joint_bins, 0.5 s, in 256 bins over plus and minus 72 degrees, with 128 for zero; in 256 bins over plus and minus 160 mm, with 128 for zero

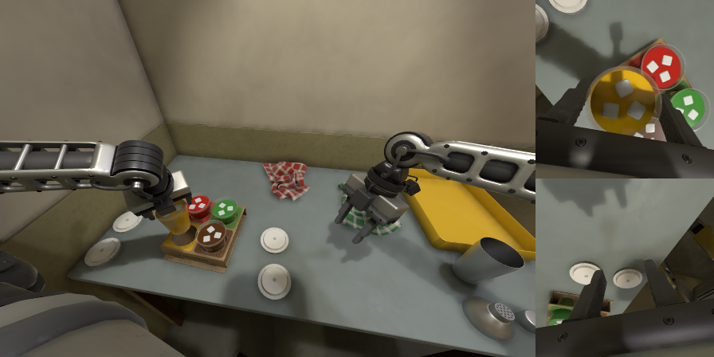R joints 91 25 -101 89 -71 76 -78, 422 -45 157, -23 20 -95, -66 -75 1, 48. L joints 30 92 -43 143 -123 89 -70, 303 379 167, 23 34 -91, 83 -56 0, 80. Torso joints 430. Base. Camera 118 33 531, 69 29 -66, 39 -92 0

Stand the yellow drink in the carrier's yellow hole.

128 128 128 128 128 128 128 112 114 117 115 119 103 119 134 176 128 128 128 128
